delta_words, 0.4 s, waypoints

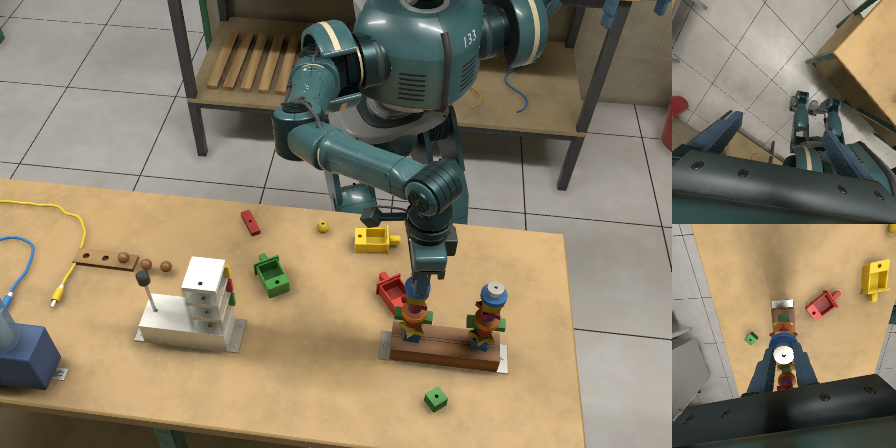R 135 907 684, 0 100 0, -3 0 100, 24. L 561 738 1180, 0 100 0, -93 0 -36, 110. Base. Camera 1114, 0 75 66, 100 0 0

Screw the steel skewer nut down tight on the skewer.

R right 0 cw 1 open 20 L right 0 B500500500
